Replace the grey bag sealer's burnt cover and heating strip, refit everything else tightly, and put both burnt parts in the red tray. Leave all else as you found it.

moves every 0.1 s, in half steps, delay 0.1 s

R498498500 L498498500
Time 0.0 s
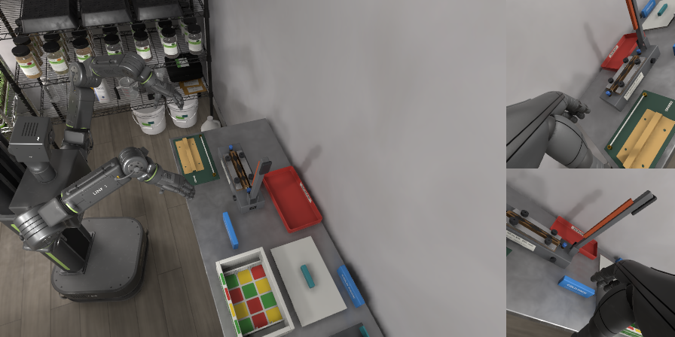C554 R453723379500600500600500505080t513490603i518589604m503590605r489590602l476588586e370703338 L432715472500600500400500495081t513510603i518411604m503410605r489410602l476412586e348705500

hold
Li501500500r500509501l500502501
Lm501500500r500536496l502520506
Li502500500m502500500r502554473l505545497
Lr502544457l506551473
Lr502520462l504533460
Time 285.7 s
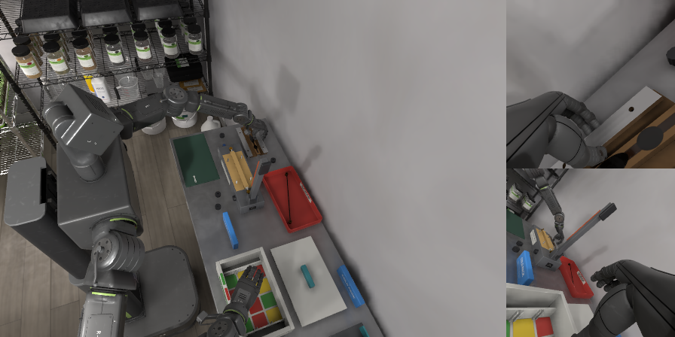C554 R510737309517589542535455582080t513489603i518589604m503589605r489590602l476588586e430711240 L528781496501600501406501466022t512479605i521445606m505444606r492467556l482467550e438710474

Lt501494498i499503499m500502499r500500499
Lt501489497i499504498m500503498r500500498l500500498
Lt502485496i499506498m500504498r500500497
hold
Lr500500498l501500498
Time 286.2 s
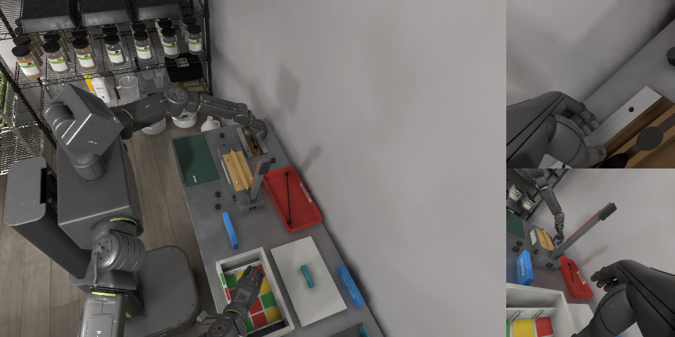C554 R510737309517589542535455582080t513489603i518589604m503589605r489590602l476588586e430711240 L528782496501600501406501466020t512478604i520445605m505445605r492467553l482467548e438710474

Lm500505498r500500498
Lr500500498l501500498
hold
Lt501487497r500500498l500500498
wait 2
Lr500499498l500499499
hold
L497496500
L497474497
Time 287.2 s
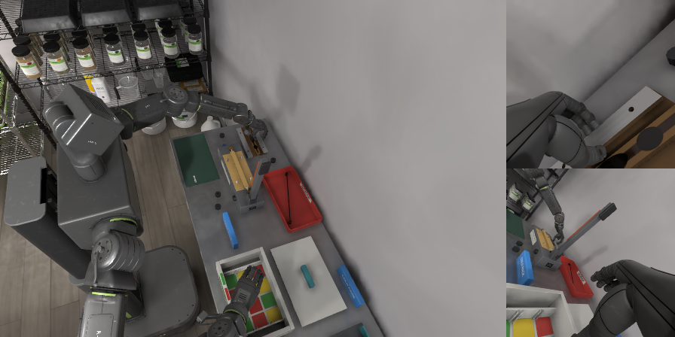C554 R510737309517589542535455582080t513489603i518589604m503589605r489590602l476588586e430711240 L528782496501600501406501466020t512478604i520445605m505445605r492466549l482466544e438710474

L494452485e485462521
L487438457r500499499l500499499e473446529
L476440430
L470450412
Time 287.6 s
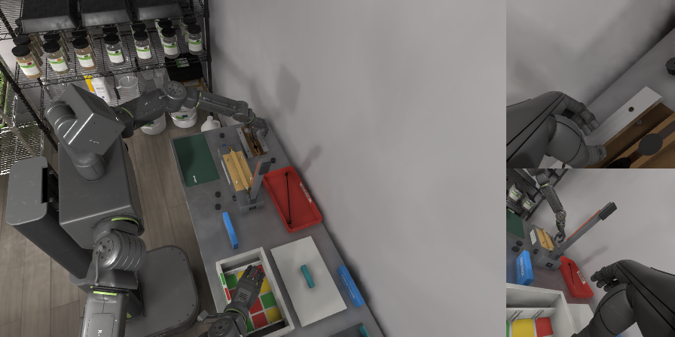C554 R510737310517589541535455582080t513489603i518589604m503589605r489590602l476588586e430711240 L528776494502600501406502466020t512477604i520445605m505445605r492466548l482466544e435705477

L468456405
L471460402
L471460402r499499499
L471460402
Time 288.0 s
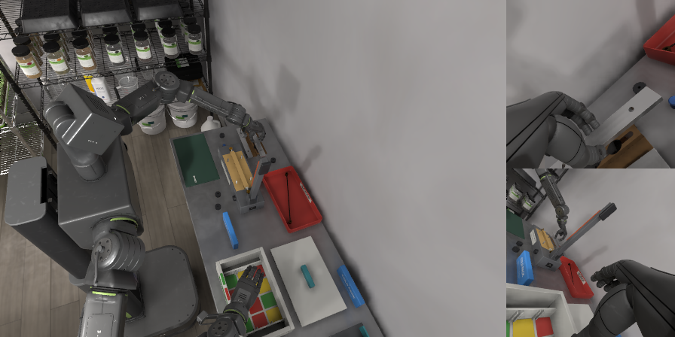C554 R510737309517589542535455582080t513489603i518589604m503589605r489590602l476588586e430711240 L523768479502600501406502466020t512477604i520445605m505445605r492465547l482465543e430699481

L471458402e493478505
L469458403e503480500
L471460402e507478498
L471460402
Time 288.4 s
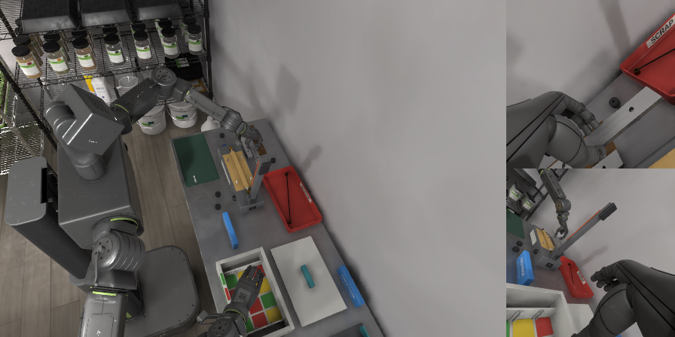C554 R510737310517589541535455582080t513489603i518589604m503589605r489590602l476588586e430711240 L518762463502600501406502466020t512477604i520445605m505445605r491464547l482465543e428696482

L471466402500502500500
L471474407
L474492420
L481518448
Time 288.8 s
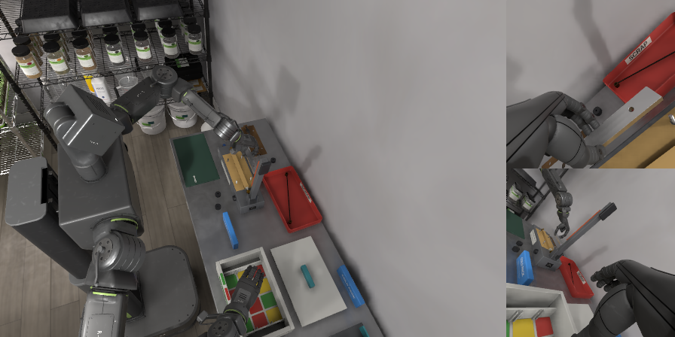C554 R510737309517589541535455582080t513489603i518589604m503589605r489590602l476588586e430711240 L514756447502600501406502467020t512477604i520445605m505445605r491464547l482465543e430693481

L489532475
L495528493
hold
hold
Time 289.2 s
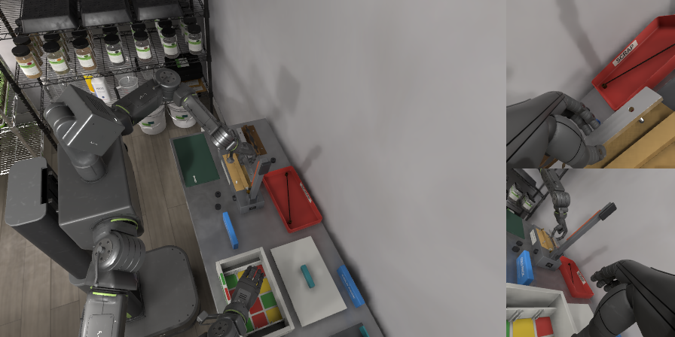C554 R510737309517589542535455582080t513489603i518589604m503589605r489590602l476588586e430711240 L512760440502600501406502467020t512477604i520445605m505445605r491464547l482465543e432696480

L497500500
hold
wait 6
L499502502497500500500
L499508502496500502500
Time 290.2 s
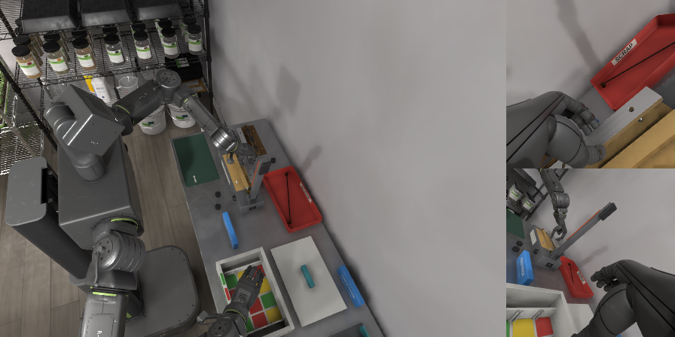C554 R510737309517589542535455582080t513489603i518589604m503589605r489590602l476588586e430711240 L512760440502600501406502467020t512477604i520445605m505445605r491464547l482465543e432696480

L497512503
L499512502
L497510500e505498497
L497508500
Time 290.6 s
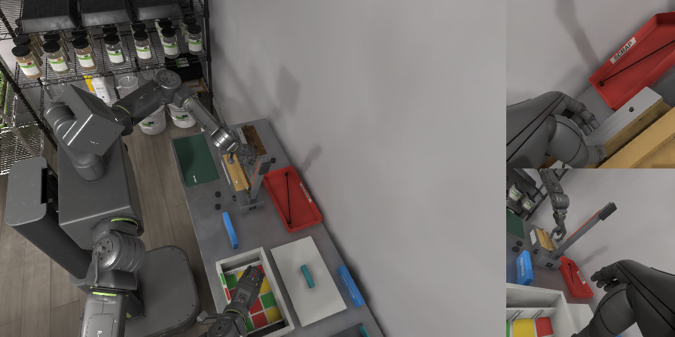C554 R510737309517589541535455582080t513489603i518589604m503589605r489590602l476588586e430711240 L512762440501600499406501467020t512477604i520445605m505445605r491464547l482465543e432697480

L497506500
hold
hold
hold
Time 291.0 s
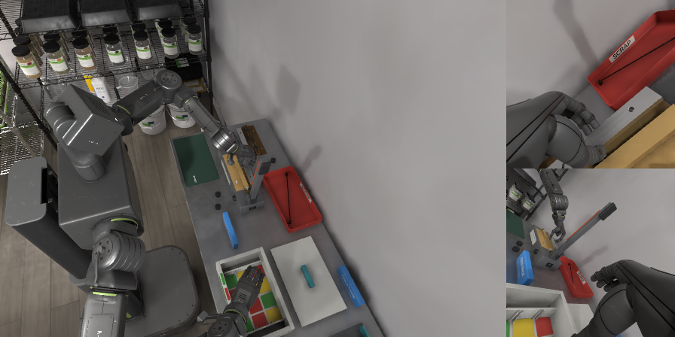C554 R510737309517589542535455582080t513489603i518589604m503589605r489590602l476588586e430711240 L512764440501600499406501467020t512477604i520445605m505445605r491464547l482465543e433697479

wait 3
L497502500
L497506500499500502500
L500508503495500512500
L503508503492500522500t501491498i500504499m500504499
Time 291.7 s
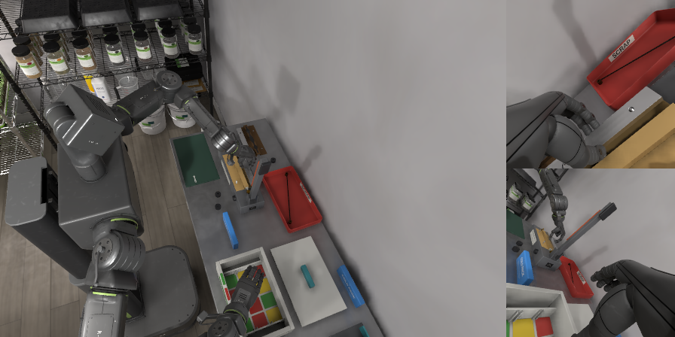C554 R510737309517589542535455582080t513489603i518589604m503589605r489590602l476588586e430711240 L512764440500600499406500467020t512477604i520445605m505445605r491464547l482465543e433697479

L503504503492500522500t500497500i500501500m500501500
L502502501t500501500i500499500m500499500
Lt500501500i500499500m500499500
Lt500501500i500499500m500499500
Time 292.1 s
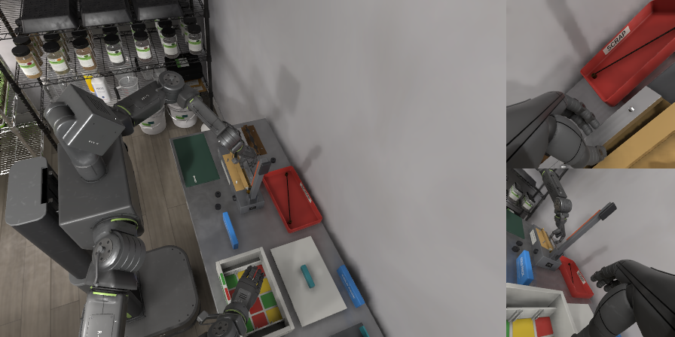C554 R510737309517589541535455582080t513489603i518589604m503589605r489590602l476588586e430711240 L512766440489599495406488467022t512478605i520444606m505444605r491464547l482465543e435696478

L497498500
Lt500501500
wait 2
Lt500501500
hold
Lt500502500
hold
L497494500
L497468500t500502500
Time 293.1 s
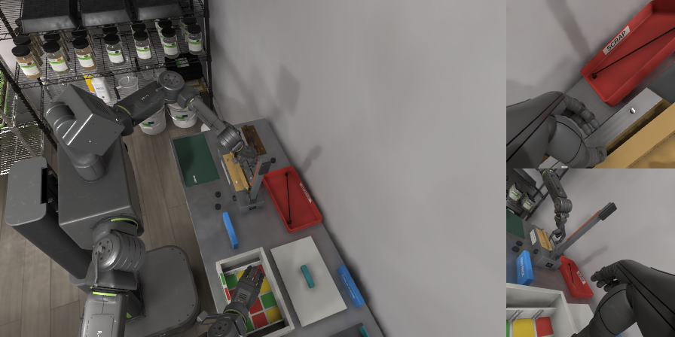C554 R510737309517589542535455582080t513489603i518589604m503589605r489590602l476588586e430711240 L512765440489599495406488467023t512479604i520443606m505443605r491464547l482465543e435696478

L496442507t500504500i500497500m500498500
L496436536501500496500m500497500r500500501l500501502
L493452570502500494500t501501500i500497500r500501503l500502503e457478526
L490484602502500494500r500502506l501502505e449492530
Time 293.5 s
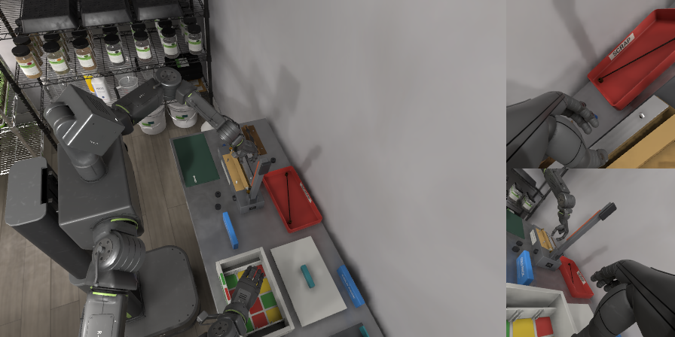C554 R510737309517589542535455582080t513489603i518589604m503589605r489590602l476588586e430711240 L512757443491599495406490467029t512483604i520441606m505441605r491465547l482465544e434693479

L488510619502500494500l500500503e445500527
L488530626504500493500t500499500r500500503l500500503e448510524
L489534627504500493500r500499503
L489536627504500493500r500500502
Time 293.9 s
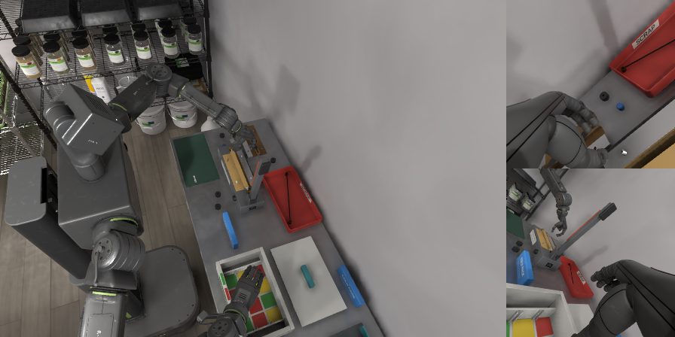C554 R510737310517589542535455582080t513489603i518589604m503589605r489590602l476588586e430711240 L511759462494600497406493467029t513482604i520440606m505440605r491466553l481467548e424693484

L489536624504500493500l501500501
L488542616504500493500r500500501
L491548600504500493500r500500501
L493554567
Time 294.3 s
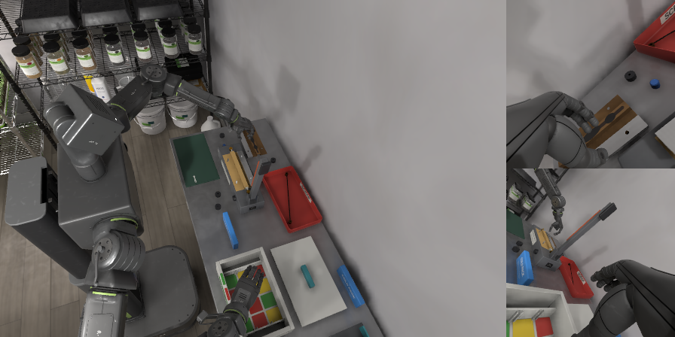C554 R510737310517589541535455582080t513489603i518589604m503589605r489590602l476588586e430711240 L510766483498600498406498467029t513481604i520440606m505440605r491466555l482467549e418696486

L495554537503500497500l500501501
L497538513
hold
hold
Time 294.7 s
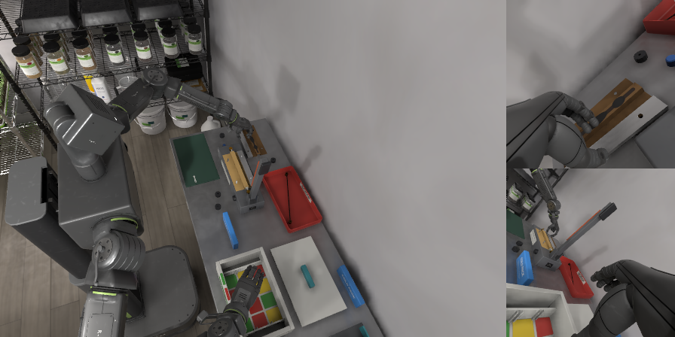C554 R510737310517589541535455582080t513489603i518589604m503589605r489590602l476588586e430711240 L509774490500600499406499467029t513481604i520440606m505440605r491466556l482468550e418700486

hold
hold
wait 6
L501518498502500494500
L503536497503502490500e507516495
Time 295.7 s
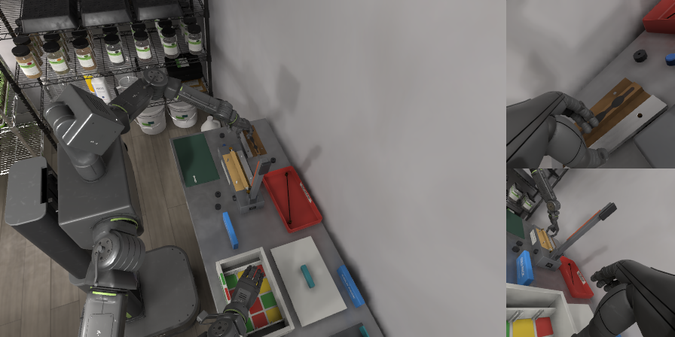C554 R510737310517589541535455582080t513489603i518589604m503589605r489590602l476588586e430711240 L509774490500600500406500467029t513481604i520440606m505440605r491466556l482468550e418700486

L503546497
L500542497
L498528499
hold
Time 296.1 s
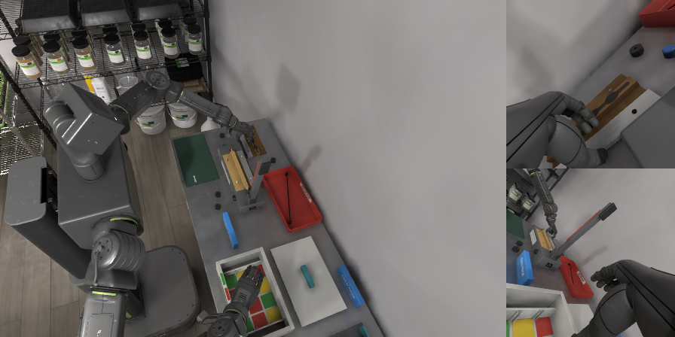C554 R510737310517589541535455582080t513489603i518589604m503589605r489590602l476588586e430711240 L510780489504600501405504468029t513481604i520440606m505440605r491466556l482468550e419703485

hold
Lt500497500i500504500m500502500
Lt500495500i500506500m500504500
Lt500495500i500506500m500504500
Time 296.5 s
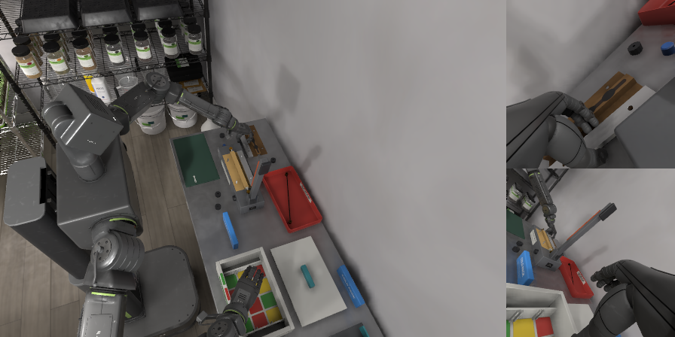C554 R510737309517589542535455582080t513489603i518589604m503589605r489590602l476588586e430711240 L510781489505600501405505468028t513481604i520441606m505441605r491466556l482468550e419704485

Lt500495500i500506500m500504501
L496506499t500501500i500501499m500504500
Lt500501500m500505500
Lt500495499i499505499m500500499
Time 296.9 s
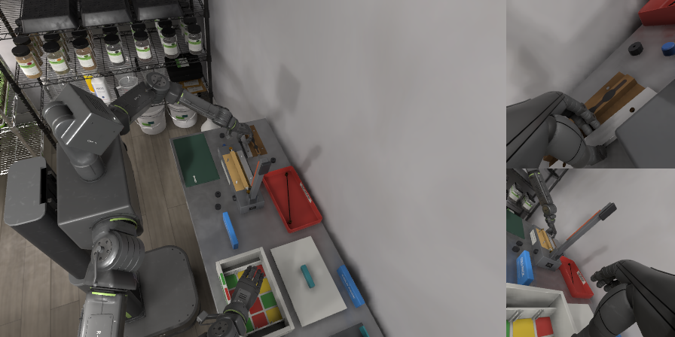C554 R510737309517589542535455582080t513489603i518589604m503589605r489590602l476588586e430711240 L510781489505600502405505468021t512478605i521445606m505444606r491466556l482468550e419704485

Lt501489497i499507499m500501499r500500498l500499498
Lt501484496i499508498m500503498l501500498
Li499508498r500500497l501500498
Ll501499498
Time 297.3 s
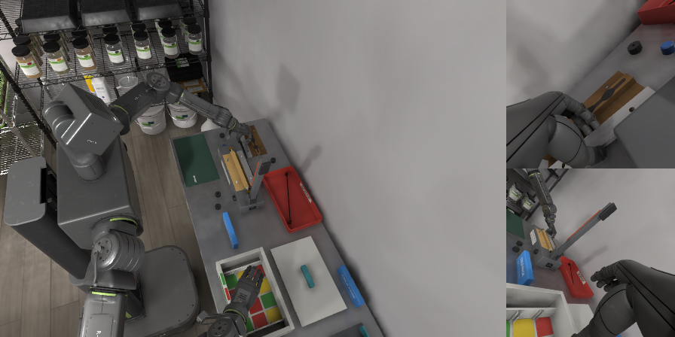C554 R510737309517589542535455582080t513489603i518589604m503589605r489590602l476588586e430711240 L510782489504600501405505468020t512478604i520446606m505445605r491466554l482467549e419704485

Lt502486497r500500498l501500498
Lr500500498l500500498
hold
Lr500500498l500500498
hold
Lr500499498l500499498
hold
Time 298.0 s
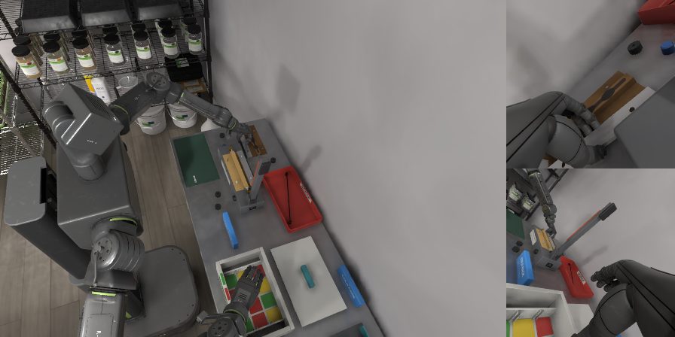C554 R510737309517589542535455582080t513489603i518589604m503589605r489590602l476588586e430711240 L510782489504600501405504468019t512478605i520446606m505445605r492466549l482466544e419704485

hold
Lr500499498l500499499
Re498512499 L498492499
L498466499
L498436499
L497406497
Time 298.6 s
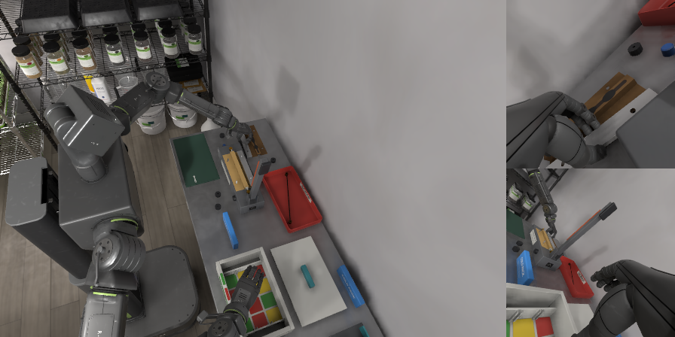C554 R510737310517589541535455582080t513489603i518589604m503589605r489590602l476588586e430712240 L510780489504600501405504468020t512477605i520446606m505445605r492465547l482465543e419704485

L493398484
L488406458
L483426430500500500500
L477450410e492480504
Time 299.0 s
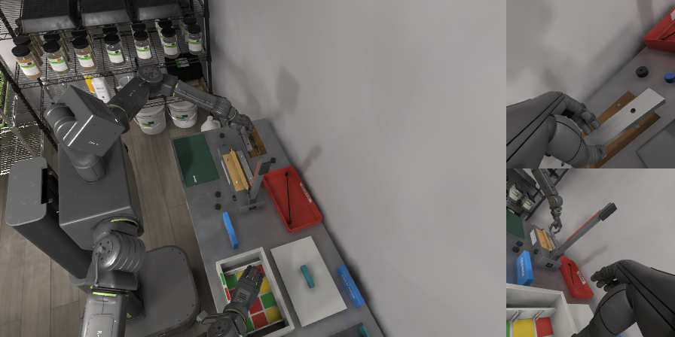C554 R510737310517589541535455582080t513489603i518589604m503589605r489590602l476588586e430712240 L509764485504600501405505468020t512477605i520446606m505444605r492465547l482465543e414698487

L474468397e496484502
L473478393i498509497m500504499r500499499
L472482390
L472482390
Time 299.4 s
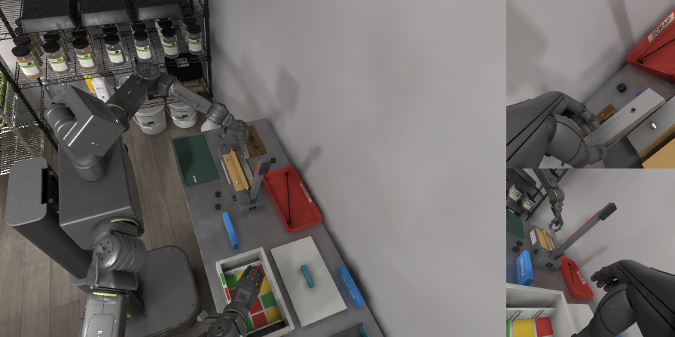C554 R510737310517589541535455582080t513489603i518589604m503589605r489590602l476588586e430712240 L505758469504600502405505468020t512477605i520446606m505444605r492464547l482465543e412696488

L472482390500498500500
L472482390
L474488391
L473496396e548500483
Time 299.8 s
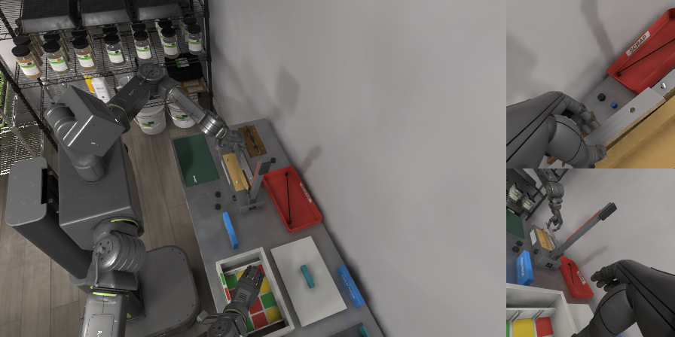C554 R510737310517589541535455582080t513489603i518589604m503589605r489590602l476588586e430712240 L501755450505600502406505467020t512477605i520446606m506445605r492464547l482465543e416696487

L477510410
L482530435
L489538464
hold
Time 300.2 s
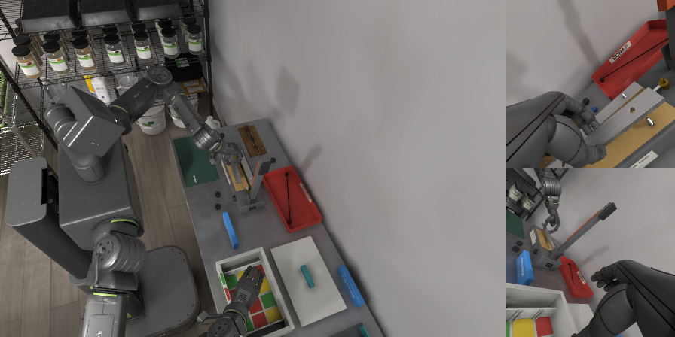C554 R510737309517589541535455582080t513489603i518589604m503589605r489590602l476588586e430712240 L497758436504600502406505467020t512477605i520446606m506445605r492464547l482465543e424697484

L495512496497500500500
hold
hold
hold
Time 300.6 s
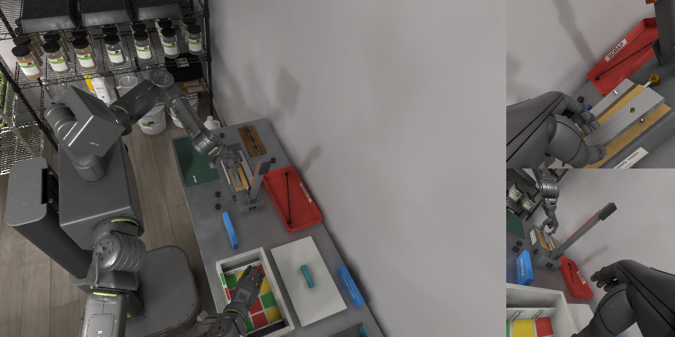C554 R510737310517589541535455582080t513489603i518589604m503589605r489590602l476588586e430712240 L497760435504600501406504467020t512477605i520446606m506445605r492464547l482465543e425699483

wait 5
L499504502500496500500
L499508502500494500500
L499512502500494500500
L497512500i499510497m499503499
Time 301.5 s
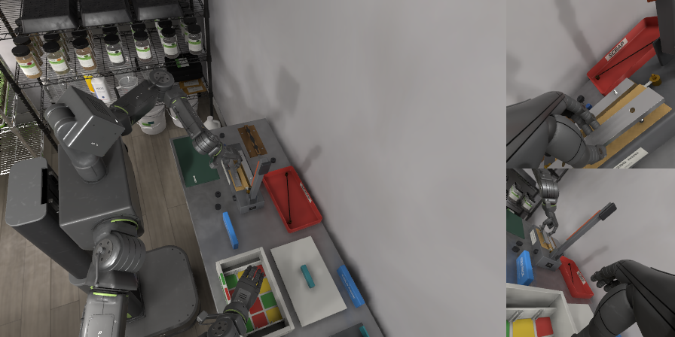C554 R510737309517589541535455582080t513489603i518589604m503589605r489590602l476588586e430712240 L497761435504600501406504465020t512477605i520446606m506445605r492464547l482465543e425700483

L497512500
L497510500
hold
hold
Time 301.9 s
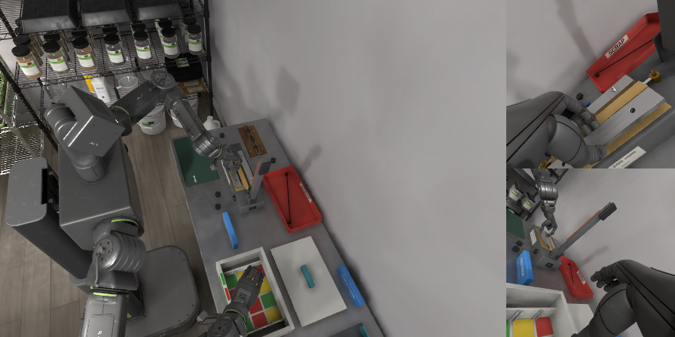C554 R510737309517589541535455582080t513489603i518589604m503589605r489590602l476588586e430712240 L497763435504600501407504464020t512477605i520446606m505444605r492464547l482465543e426701483

hold
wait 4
L497502500
L496506502500500497500
L494510500503500487500
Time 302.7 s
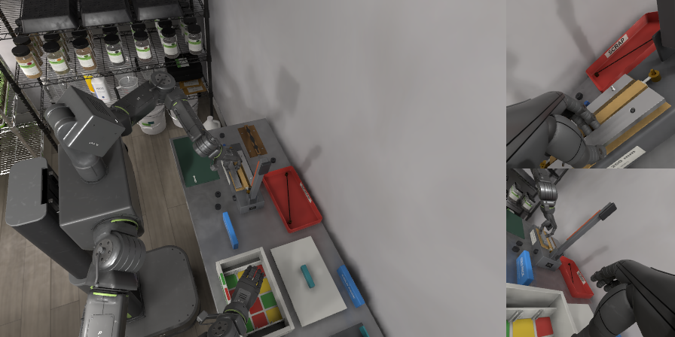C554 R510737309517589542535455582080t513489603i518589604m503589605r489590602l476588586e430712240 L497764435504600501407504464020t512477605i520446606m505444605r492464547l482465543e426701483

L493510499507500477500t502490497i499507498m500502500
L493508499508500478500t501497499i500502499m500501500
Lt500501500i500499500m500499500
Lt500501500i500499500m500498500
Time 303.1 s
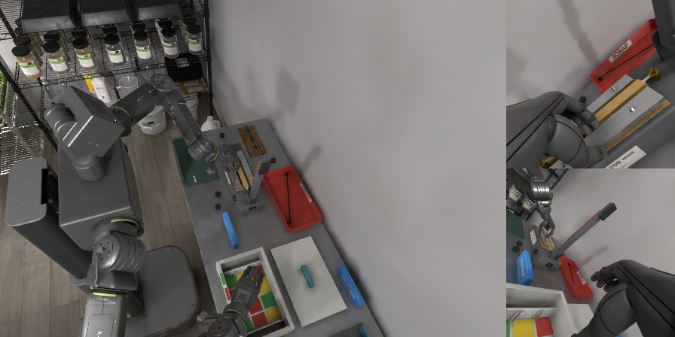C554 R510737309517589542535455582080t513489603i518589604m503589605r489590602l476588586e430712240 L497765435514599505408515464021t512478605i521445606m505444605r492464547l482465543e424704483

L497500500t500501500i500498500m500497500
Lt500501500i500498500
Lm500497500
Lm500497500
Lt500501500
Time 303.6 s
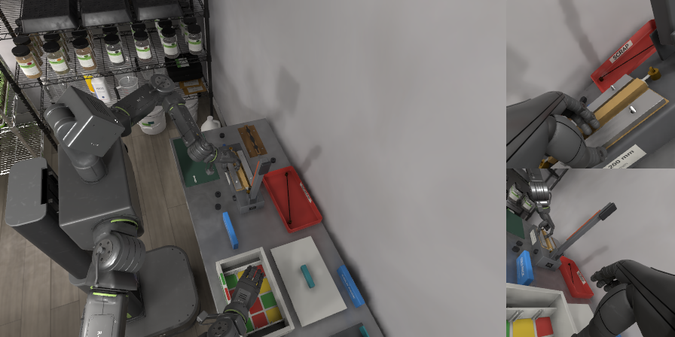C554 R510737309517589542535455582080t513489603i518589604m503589605r489590602l476588586e430712240 L497766435515599505408516464025t512480605i521443606m505442604r492464547l482465543e424705483

hold
Lm500497501
hold
hold
hold
Lm500497501
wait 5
Lm500497502
hold
hold
hold
L500494500
L500468500e500480503
L502440507m499496500e494462508
L510434537499500502500i500498500m500500499r500500501l500500501
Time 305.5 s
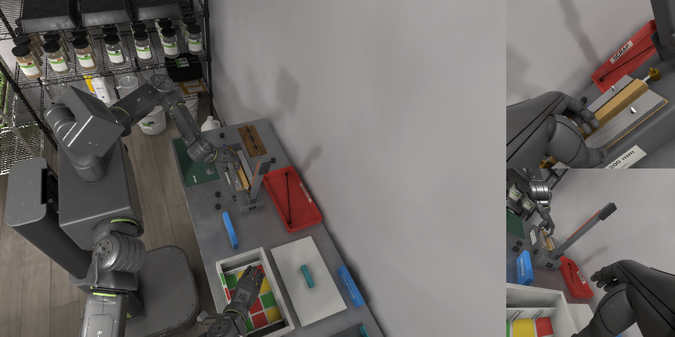C554 R510737309517589541535455582080t513489603i518589604m503589605r489590602l476588586e430712240 L497764435515599505408516464027t512481605i521443606m505440606r492464547l482465543e424704483

L522450573498500506500t500499500i500499500m500503499r500501503l500500503
L533480607498502509500r500502506l500501502
L538504622498502509500m501503500r500501504l501502504
L540520629498502509500t500499500l500501503
